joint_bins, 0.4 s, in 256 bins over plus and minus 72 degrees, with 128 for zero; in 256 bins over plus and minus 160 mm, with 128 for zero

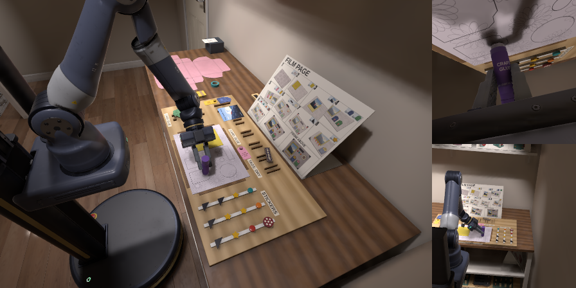R joints -3 47 108 -69 55 149, 422 -152 68, 1 -77 -64, 100 1 0, 23. Torso joints 502. Base. Camera 307 -550 594, 25 65 -72, 94 -35 1

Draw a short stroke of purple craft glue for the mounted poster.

128 126 136 124 126 135 0 128 128 128 128
